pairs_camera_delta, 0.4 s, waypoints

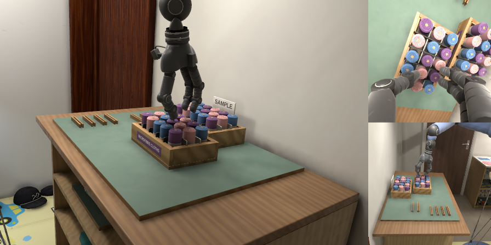R -7 -39 842, 5 90 43, 62 -37 69, 44, tips 0 -34 176, 15 33 178, -15 32 178. Base. Camera 339, 8 -96 -28

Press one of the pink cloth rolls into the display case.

position x=-2 y=+5 z=+1 rotation rx=+0.0 ry=-0.1 rz=-0.2 thumb thumb_x=+0 thumb_y=+0 thumb_z=+0 index index_x=+0 index_y=+0 index_z=+0 middle middle_x=+0 middle_y=+0 middle_z=-1
